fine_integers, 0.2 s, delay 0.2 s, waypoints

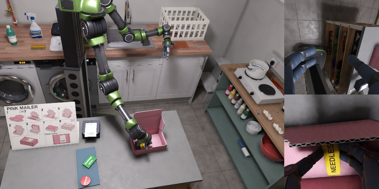R 433 -554 22, -3 12 -99, -97 -25 0, 27, tips 0 -23 146, 12 21 146, -12 22 146. L 613 212 250, 2 -44 -90, 14 -89 44, 60, tips 0 40 146, 12 -38 147, -12 -38 147. Base. Camera 306 -1389 1354, 6 71 -70, 100 0 9
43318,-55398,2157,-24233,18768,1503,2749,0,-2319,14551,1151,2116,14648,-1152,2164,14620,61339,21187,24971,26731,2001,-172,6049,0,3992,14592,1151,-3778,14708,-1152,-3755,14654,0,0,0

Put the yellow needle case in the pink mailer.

43323,-55498,2195,-24230,18766,1519,3580,0,-2799,14570,1151,2569,14685,-1152,2613,14635,61327,21141,24996,26728,2001,-171,5992,0,3967,14590,1151,-3737,14699,-1152,-3788,14658,-18,-4,5
